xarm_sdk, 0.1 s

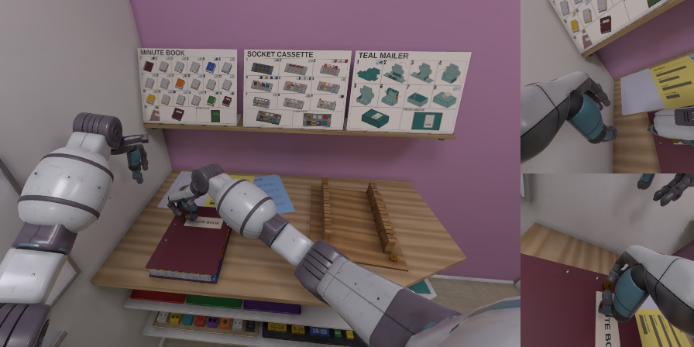R 847 -63 87, 5 4 -100, 79 61 6, 10, tips 25 36 133, 27 77 135, 9 56 78. L 922 41 282, 6 -2 -100, -98 20 -6, 52, tips 21 -22 153, 30 -94 154, 6 -94 154. Base. Head -26 34. Camera 123 -38 737, 75 -36 -56, -44 -90 0
right.set_servo_cartesian([847.3, -62.6, 87.2, 176.4, -0.2, 127.9])
right.set_gripper_position(71)
right.move_thumb(25.1, 36.1, 132.7)
right.move_index(26.6, 77.4, 135.0)
right.move_middle(8.7, 55.5, 78.4)
left.set_servo_cartesian([921.5, 40.7, 282.3, -176.7, -0.3, -101.4])
left.set_gripper_position(370)
left.move_thumb(21.4, -22.1, 153.2)
left.move_index(29.7, -94.0, 154.3)
left.move_middle(5.5, -94.5, 154.0)
base.move(0.0, 0.0, 0.0)
head.move(-25.9, 34.0)

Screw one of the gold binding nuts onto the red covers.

right.set_servo_cartesian([865.4, -37.2, 80.3, 175.9, 0.1, 127.8])
right.set_gripper_position(0)
right.move_thumb(25.2, 41.5, 130.6)
right.move_index(27.3, 72.5, 132.7)
right.move_middle(8.7, 55.6, 78.3)
left.set_servo_cartesian([921.1, 40.7, 282.5, -176.7, -0.3, -101.4])
left.set_gripper_position(372)
left.move_thumb(21.2, -22.1, 153.1)
left.move_middle(5.8, -94.1, 154.5)
base.move(-0.1, -0.1, 0.0)
